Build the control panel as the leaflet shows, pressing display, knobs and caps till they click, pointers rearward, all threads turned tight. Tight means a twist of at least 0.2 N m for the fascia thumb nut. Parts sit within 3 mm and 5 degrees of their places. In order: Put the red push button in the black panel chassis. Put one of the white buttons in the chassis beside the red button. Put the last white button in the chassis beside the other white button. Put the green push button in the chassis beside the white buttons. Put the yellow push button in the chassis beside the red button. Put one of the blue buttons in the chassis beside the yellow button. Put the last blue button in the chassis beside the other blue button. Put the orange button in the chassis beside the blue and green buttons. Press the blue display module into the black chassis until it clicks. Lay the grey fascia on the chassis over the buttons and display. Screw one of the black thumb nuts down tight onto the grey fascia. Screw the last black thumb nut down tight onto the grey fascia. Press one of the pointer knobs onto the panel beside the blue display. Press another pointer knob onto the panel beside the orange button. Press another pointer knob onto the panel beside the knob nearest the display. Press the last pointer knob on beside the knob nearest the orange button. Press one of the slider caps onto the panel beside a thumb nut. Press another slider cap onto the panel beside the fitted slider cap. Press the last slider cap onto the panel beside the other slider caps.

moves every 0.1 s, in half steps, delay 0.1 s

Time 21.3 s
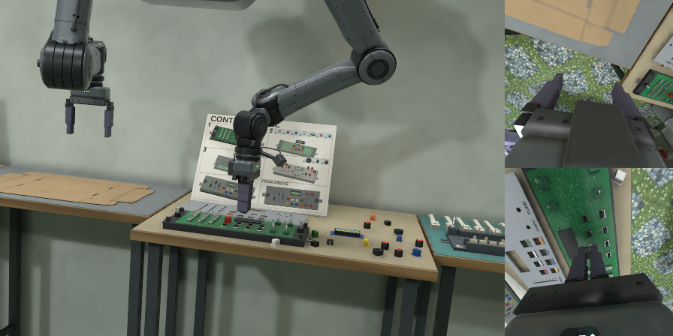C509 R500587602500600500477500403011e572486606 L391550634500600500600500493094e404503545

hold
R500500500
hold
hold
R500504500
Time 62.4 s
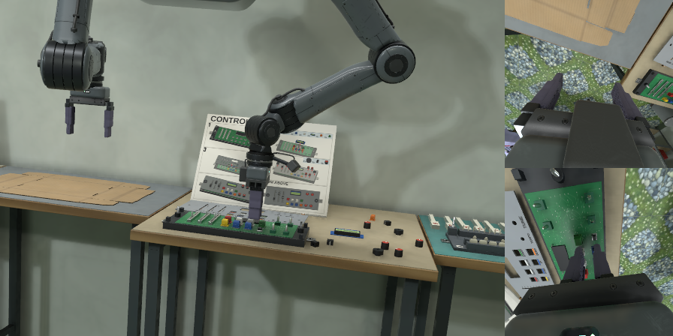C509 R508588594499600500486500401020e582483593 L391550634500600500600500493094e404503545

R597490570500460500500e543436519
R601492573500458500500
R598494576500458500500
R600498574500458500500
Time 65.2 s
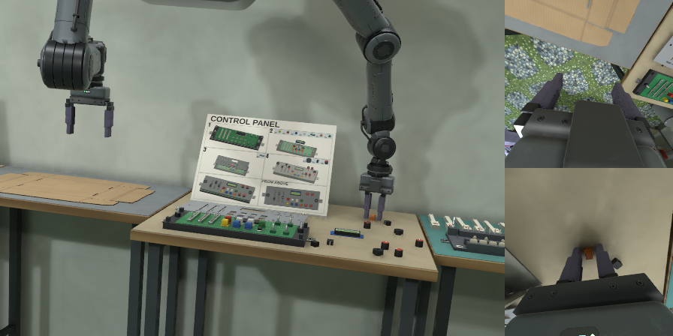C509 R598600662500600500593500464028e577472618 L391550634500600500600500493094e404503545

R500498500500500500472
hold
hold
hold
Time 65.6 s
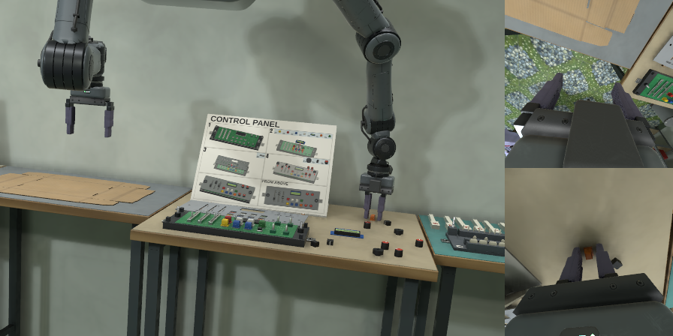C509 R598600662500600500593500464028e577472618 L391550634500600500600500493094e404503545

hold
hold
hold
hold
R500486500
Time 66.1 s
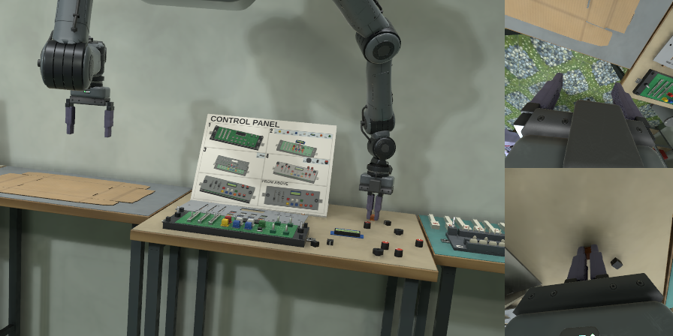C509 R598600662500600500593500464011e577472618 L391550634500600500600500493094e404503545

R498472496500502500500
R488460485500508500500
R467456470500516500500
R441460451500526500500
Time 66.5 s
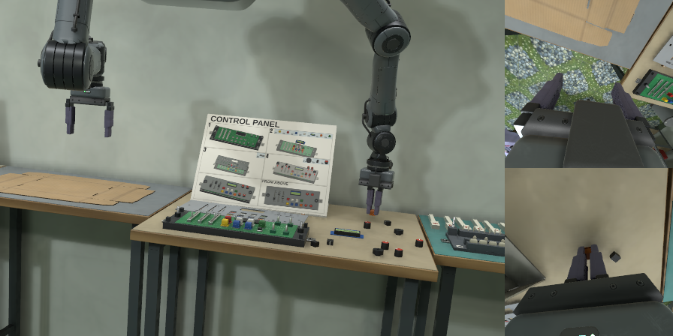C509 R597594661500600500592500462011e584466615 L391550634500600500600500493094e404503545

R421468435500536500500
R409476427499540502500
R404482424499542502500e525486459
R404486424499544502500e517492468
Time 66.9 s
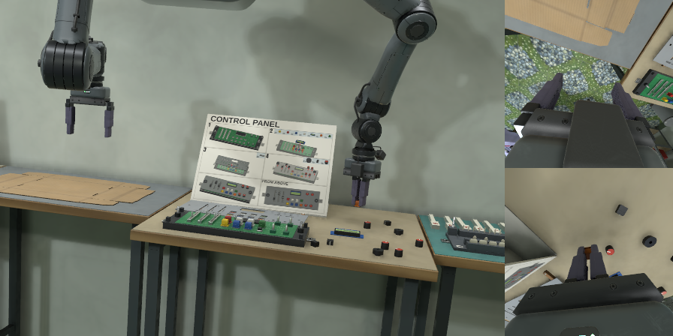C509 R581587648501600500580500440011e595458603 L391550634500600500600500493094e404503545

R406490422499544502500e511500473
R406492422500542500500
R406494422500542500500
R406498422499544502500
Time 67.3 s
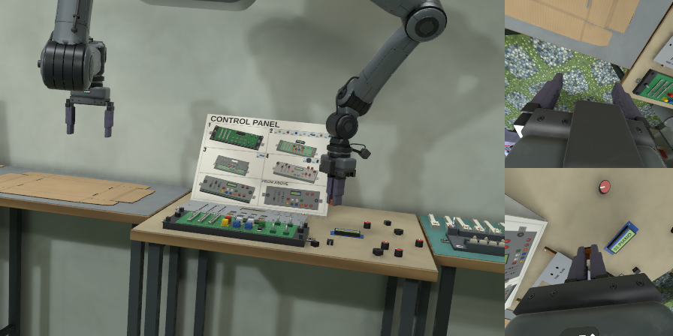C509 R560584630501600500556500417011e598458597 L391550634500600500600500493094e404504545

R406500422499544502500
R404502424500544500500
R404504424500544500500
R407506423500542500500
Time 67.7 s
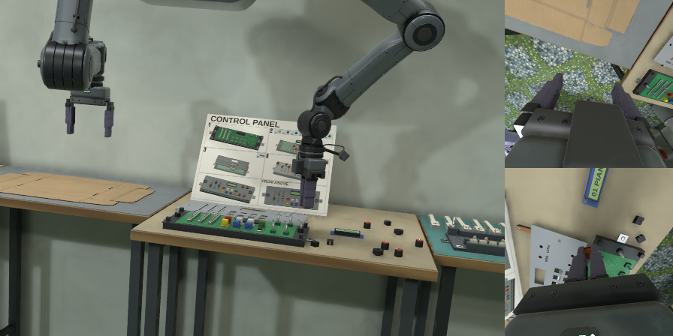C509 R539584613500600500525500403011e596465594 L391550634500600500600500493094e404503545

R410508425500540500500e467552495
R418512432500538500500e465552495
R430516443500532500500
R450520456499522502500
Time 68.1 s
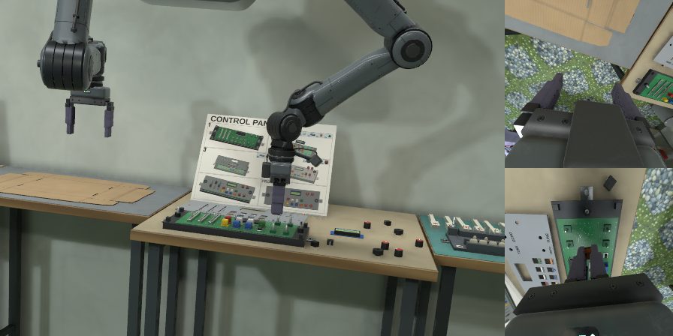C509 R519585597500600500493500400011e589477592 L391550634500600500600500493094e404503545

R470520473500514500500
R486512488500508500500
hold
hold
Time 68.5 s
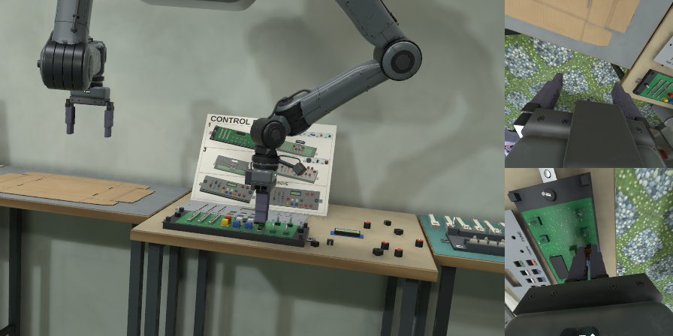C509 R512589590500600500481500402011e584483590 L391550634500600500600500493094e404503545

hold
R500506500
R502510501
R502516501
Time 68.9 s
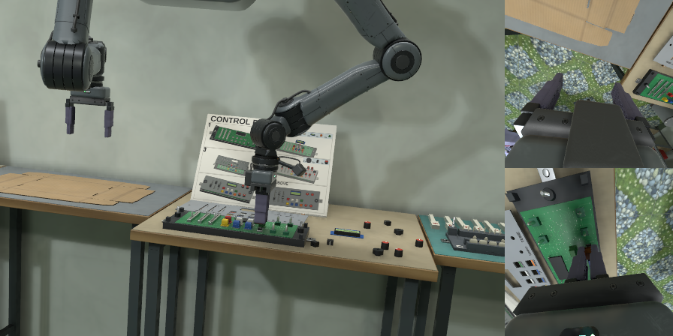C509 R511590590500600500480500402011e584483590 L391550634500600500600500493094e404503545

R500520500
R498518499
R500514500
hold
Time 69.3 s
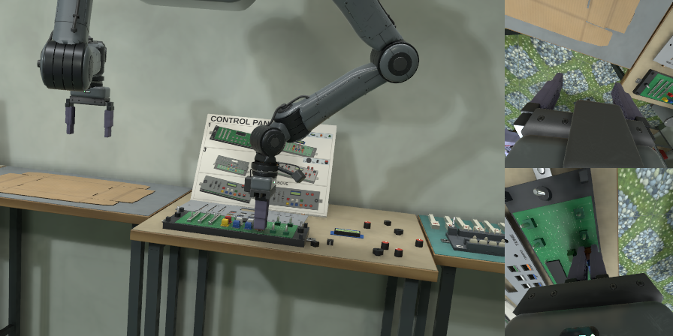C509 R511594590500600500481500402011e582485591 L391550634500600500600500493094e404503545

hold
hold
R502502501500500500510
R502502501500500500509
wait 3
